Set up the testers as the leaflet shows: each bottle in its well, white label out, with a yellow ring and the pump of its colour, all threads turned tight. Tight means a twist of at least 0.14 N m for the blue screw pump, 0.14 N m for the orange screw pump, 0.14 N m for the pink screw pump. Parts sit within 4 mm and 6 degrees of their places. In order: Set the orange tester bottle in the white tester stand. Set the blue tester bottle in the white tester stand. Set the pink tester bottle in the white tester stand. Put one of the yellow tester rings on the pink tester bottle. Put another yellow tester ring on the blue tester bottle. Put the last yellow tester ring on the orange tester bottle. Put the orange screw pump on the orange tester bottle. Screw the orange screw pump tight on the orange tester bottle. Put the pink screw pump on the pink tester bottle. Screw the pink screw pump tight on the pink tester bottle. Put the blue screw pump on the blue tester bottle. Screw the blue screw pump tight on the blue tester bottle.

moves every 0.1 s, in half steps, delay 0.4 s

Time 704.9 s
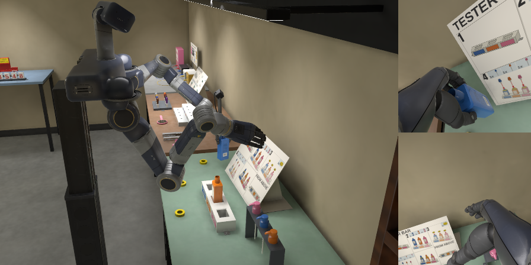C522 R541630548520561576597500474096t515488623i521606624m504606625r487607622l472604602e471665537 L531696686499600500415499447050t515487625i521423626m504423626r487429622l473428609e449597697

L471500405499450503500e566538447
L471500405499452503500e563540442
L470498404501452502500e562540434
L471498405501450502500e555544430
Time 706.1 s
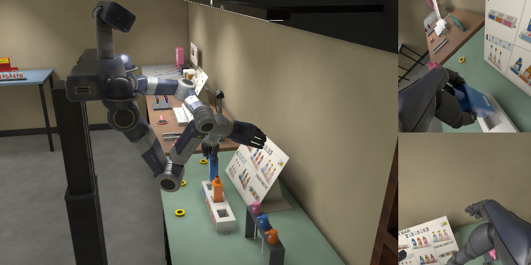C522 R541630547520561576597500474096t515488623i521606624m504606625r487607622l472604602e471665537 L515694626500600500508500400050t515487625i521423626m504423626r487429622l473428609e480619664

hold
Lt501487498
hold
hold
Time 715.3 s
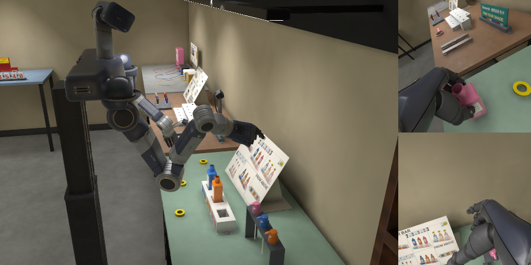C522 R541630547520561576597500474072t515488623i515605624m506544574r490540566l478539560e471665537 L468713706526597503513500401034t517476624i520427625m504427625r487429622l472428609e398621699

Re499500498 L515402457500526500500t498483496i500511498m500506499e495424503
L520410444500528500500t498486496i500510498m500505498r501502499e504432500
L526424433499530498500t498487497i500508499m500505499e515446499
L532436421499530498500t498488497r500501500e530464503
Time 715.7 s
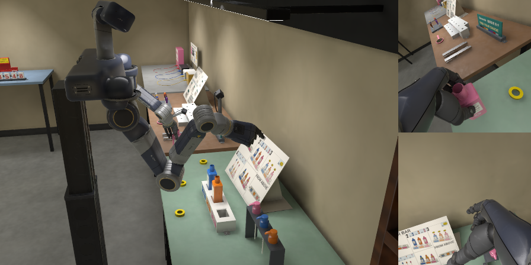C522 R541630547520561576597500474072t515488623i515605624m506544574r490540566l478539560e471665537 L469696704526597502506500400034t517476624i520427625m504428625r487429622l472431609e395608701

L534450411500528500500t499483496i500510498m501505499e547484511
L535462406500526500500t500480495i500511497m501506498r500502500e569498514
L536474403500526500500r500503499e586512513
L538486403500526500500t501481495i500510498e600522511
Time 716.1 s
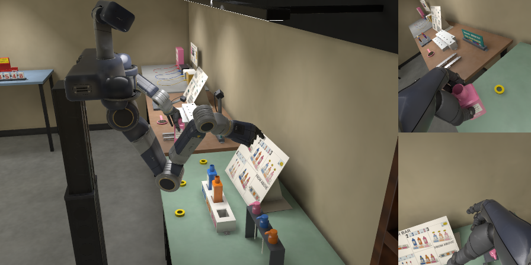C522 R541630547520561576597500474072t515488623i515605624m506544574r490540566l478539560e471665537 L473677692526597496485500401035t515478624i521428625m504428625r488428621l472431609e395593701

L540492402499524498500t501479495e613532500
L539496400499522498500t502477494i500511497m500507498e620536492
L537498399500522500500i500512497e623536480
L537496399500524500500t502478494e618532469
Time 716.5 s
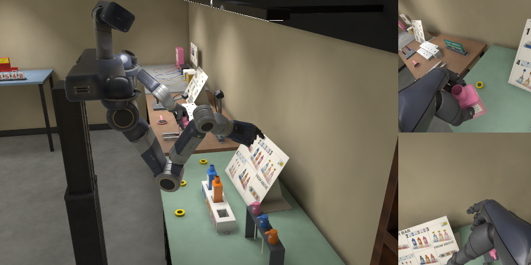C522 R541630547520561576597500474072t515488623i515605624m506544574r490540566l478539560e471665537 L481669672524597491465500406035t514478624i521429625m504428625r487428622l472431609e409592704

L537496399500524500500e611532459
L537496401500522500500e608524447
L537498401499522498500e598520441
L539498400499524498500e587514437
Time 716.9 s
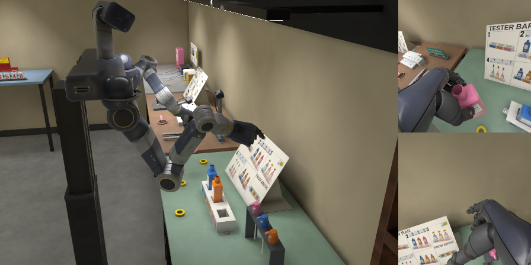C522 R541630547520561576597500474072t515488623i515605624m506544574r490540566l478539560e471665537 L489668653523597487451500413035t515478624i521428625m504428625r487428621l472431609e435599702

L537498401500524500500e578514435
L537496401500522500500e571508434
L538496403499522498500e562504429
L538496403499524498500e553502429
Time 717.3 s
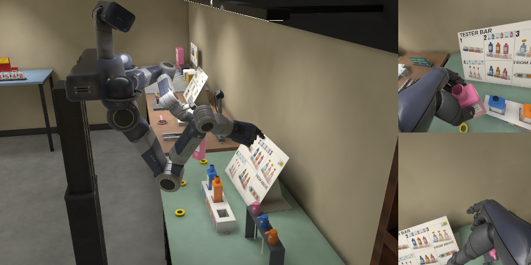C522 R541630547520561576597500474072t515488623i515605624m506544574r490540566l478539560e471665537 L499668628520597483435500424035t515478624i521428625m504428625r487428621l472431609e459605691

L537500401500524500500e546504434
L536506403498524501500e537510434
L537516405497526499500e530512437
L536528408499530498500e526512437
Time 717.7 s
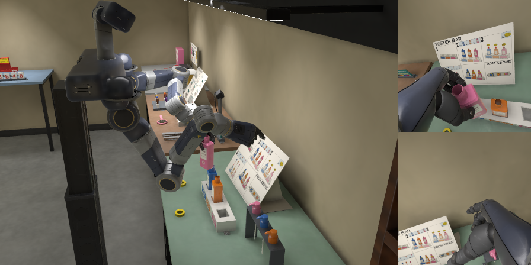C522 R541630547520561576597500474072t515488623i515605624m506544574r490540566l478539560e471665537 L508668606517597480423500437035t515478624i521428625m504428625r487428621l472431609e475607675

L532546419499530498500e518518445
L526564433499530498500e510526460
L518580454499530498500e501538473
L510592478499526498500e493544490
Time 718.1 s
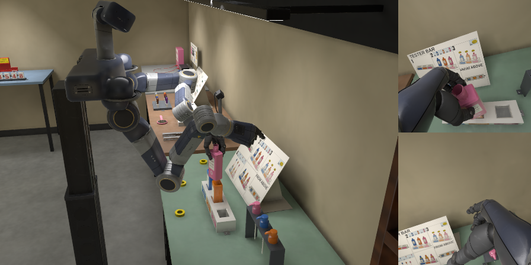C522 R541630547520561576597500474072t515488623i515605624m506544574r490540566l478539560e471665537 L516670585512597477412500452035t515478624i521428625m504428625r487428621l472431609e484609660

L502582495499518498500t502477494e491538500
L497558504497510499500e493528499
L497532504e494520501
L497512504500500500500
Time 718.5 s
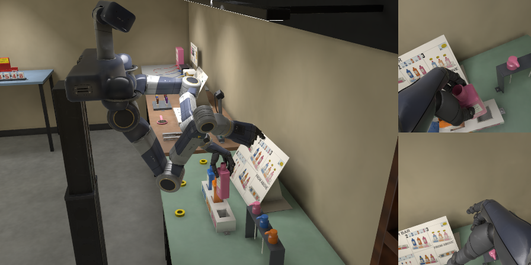C522 R541630547520561576597500474072t515488623i515605624m506544574r490540566l478539560e471665537 L523684569507597475404500474035t515478624i521428625m504428625r487428621l472431609e487615650

hold
hold
hold
hold
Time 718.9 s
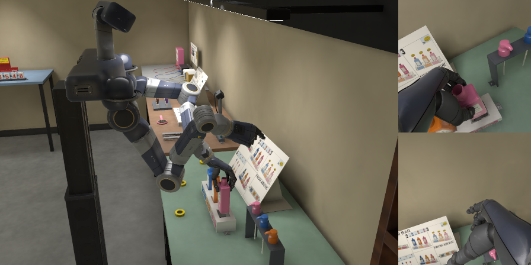C522 R541630547520561576597500474072t515488623i515605624m506544574r490540566l478539560e471665537 L523698568505596474402500482035t515478624i521428625m504428625r487428621l472431609e486621649

hold
L498496505
hold
hold
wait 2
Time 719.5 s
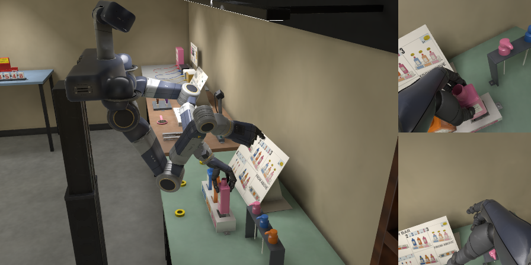C522 R541630547520561576597500474072t515488623i515605624m506544574r490540566l478539560e471665537 L523698568505597474402500482035t515478624i521428625m504428625r487428621l472431609e486622649

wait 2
L496508500500502500500
L494518501498504501500
L494522501
L497524504
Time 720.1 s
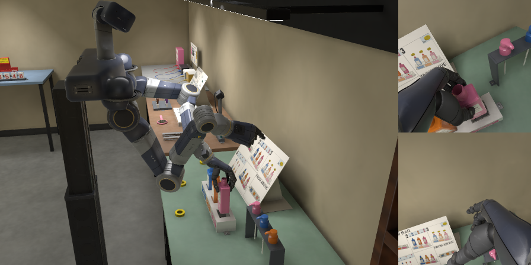C522 R541630547520561576597500474072t515488623i515605624m506544574r490540566l478539560e471665537 L523698568505597474402500482035t515478624i521428625m504428625r487428621l472431609e485622650

L496534502e498516490
L496540502e497518488
L497534499e496518491
L498524501e497514493
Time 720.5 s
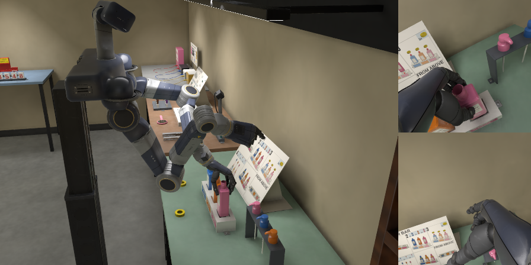C522 R541630547520561576597500474072t515488623i515605624m506544574r490540566l478539560e471665537 L523702568504596474401499484035t515478624i521428625m504428625r487428621l472431609e485624650

L496510502
L496500502
hold
hold
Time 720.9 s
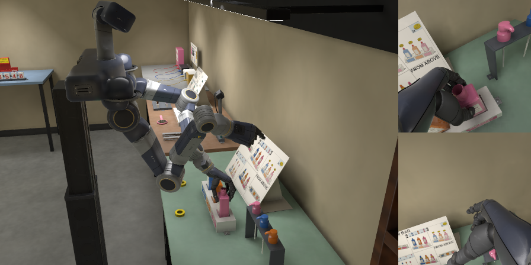C522 R541630547520561576597500474072t515488623i515605624m506544574r490540566l478539560e471665537 L523710568504596474401499484035t515478624i521428625m504428625r487428621l472431609e484628648

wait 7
Rt500504501i500491502 L498500501t501482496i499509498m500506498r500501500
Rt500512502i500483502 L498498501500498500500t500494499i500503500m500502500
Ri500484501 L495482504t500501500i500499500m500499500r500499500l500499500
R496502502t500513500i500489500 L495464509500500500500t500502500i500498500m500498500r500498500l500497500
R486514507500496500500t500509500i500496500 L496436515t500503500i500497500m500497500r500496500l500496500e506460528
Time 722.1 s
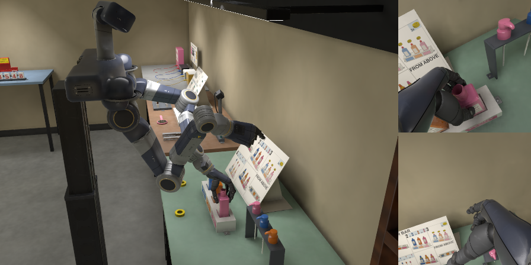C522 R541630547520561576597500474072t515488623i515605624m506544574r490540566l478539560e471665537 L523711568504596474401500484035t515478624i521428625m504428625r487428621l472431609e483629648

R473532513497490499500t500509499i500495500 L493420523499500498500t500504500i500496500m500496500r500495500l500495500e505450535
R461554520497482499500t500503500i500494500 L489426547496494497500t500507500i500493500m500493500r500493500l501491500e491460557
R451572527496478500500t501517499i502479497m500500498r500500498l501500498 L485444571492488497500i500495500m500495500l501492500e474476576
R446582530496476500500t500503500i500497500m500499500r500501500l501500500 L483462587488484497500l500493500e459484588
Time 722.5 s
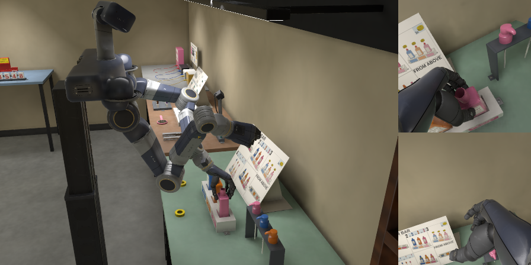C522 R541631547520561577597500475048t515503625i515587625m506544574r490540566l478539560e471665537 L522706570504596474401499483039t515480624i521426625m504426625r487426622l472430609e484627650

R444584531496474500500i499505500m500500501r500500501 L481474595488480497500m500499500l499495500e447492589
R446584530496474500500i499511501r500500501l500500501 L481480597488480497500e437494587
R445584528496474500500 L481480595488480497500e429492584
R445586528496474500500 L482480593489480496500e426490577
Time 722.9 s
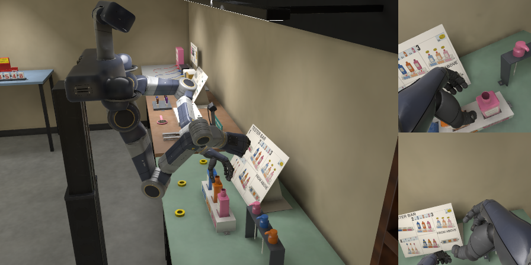C522 R532644552509563577599500488028t516515624i516572624m506544573r490540565l479539559e457671535 L521691581508595470403501477052t515487624i521420625m504420625r487419622l473420609e482619662

R445586528496474500500 L484482583489482496500e427488565
R443584529497474499500 L486486564492486497500e439490549
R444584531497476499500 L491490542495492498500e458492528
R445586528496476500500 L496496520497496499500e480494514
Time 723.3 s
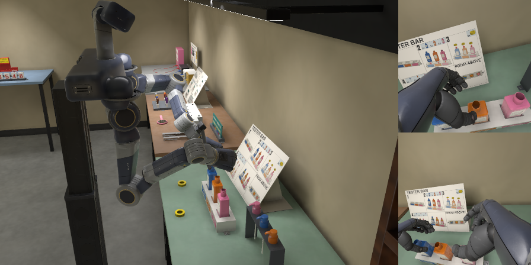C522 R519663558494566575600500508037t515511624i515582625m506544575r490540566l479539560e436675529 L517686602516591463407500462053t515487624i521420625m504419625r487419622l472416609e468617681

R447586527497474499500
R447584527496474497500 L499500498
R445584528496476497500
R444584531496476497500 L497498499
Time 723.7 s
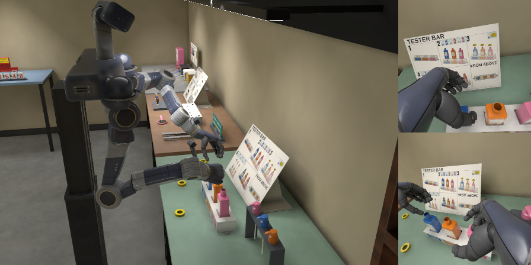C522 R506682565480568570596500527037t515511624i515582625m506544575r490540566l479539560e420673523 L515684615521589459411500454053t515487624i521420625m504419625r487419622l472416609e454615693

R444584531495474498500
R445582528495474498500
R448576526496478497500
R461560520497482499500
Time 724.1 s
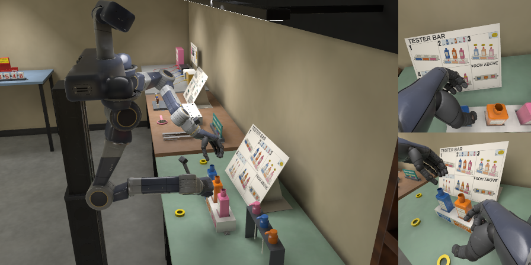C522 R494701572468570563589499546037t515511624i515582625m506544575r490540566l479539560e412671517 L515684615521589459411500454053t515487624i521420625m504419625r487419622l472416609e454615693

R473540513497488499500
R486518507
hold
hold
